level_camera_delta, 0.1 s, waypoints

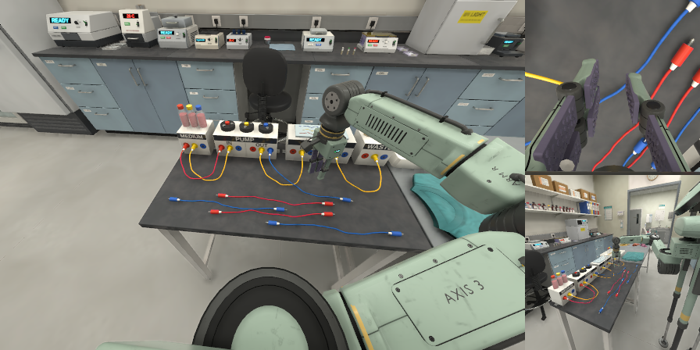R 187 425 410, 0 100 0, 35 0 -94, 24. Base. Head 5 47. Camera 510, 0 73 68, 100 0 0

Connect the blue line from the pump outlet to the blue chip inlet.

R530500481499520500500 B500500500
